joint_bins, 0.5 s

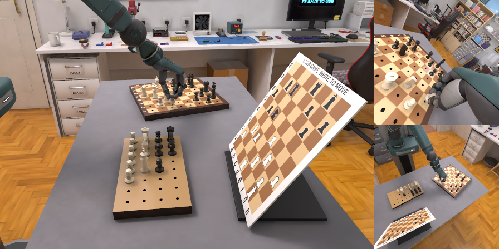R joints -22 34 103 6 0, 615 241 916, 0 0 -100, 93 37 0, 5, tips 15 36 125, 24 57 126, 7 57 125. Torso joints 615. Camera 675 -660 1274, -1 89 -46, 100 1 0

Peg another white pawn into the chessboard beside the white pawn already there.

129 129 129 126 128 0 128 128 128 128 128 128 128 128 128 128
